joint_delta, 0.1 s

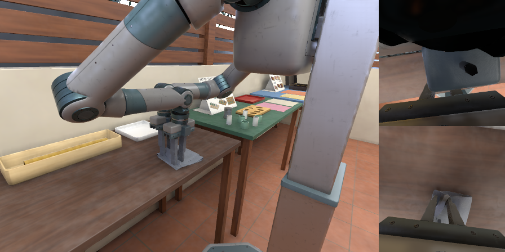R joints 44 8 -82 96 -133 94 84, 427 62 26, -5 0 -100, -3 -100 0, 30. L joints 47 29 -99 123 39 -88 97, 339 83 25, 4 0 -100, -3 -100 0, 30. Torso joints 880. Base. Camera -155 619 430, 60 -73 -33, -76 -65 4

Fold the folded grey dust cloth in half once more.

R510480506491509513505494 L502523500531499493503494 B500500500
